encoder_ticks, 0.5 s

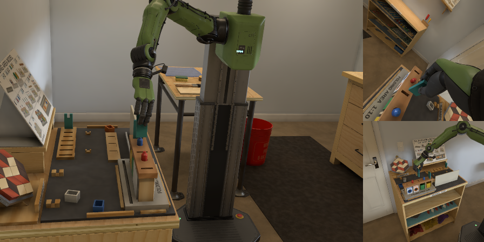R joints -55 136 69 16 129, 616 -495 249, 2 -12 -99, 100 7 1, 4, tips 15 38 125, 22 57 126, 4 57 125, -10 40 66. Torso joints 803. Base. Camera 1835 -624 701, -92 19 -34, 18 98 8
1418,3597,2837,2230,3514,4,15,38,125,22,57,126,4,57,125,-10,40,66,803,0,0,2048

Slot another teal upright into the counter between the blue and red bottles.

1406,3610,2844,2208,3529,0,15,49,121,21,51,125,4,52,122,-10,40,66,803,0,0,2048
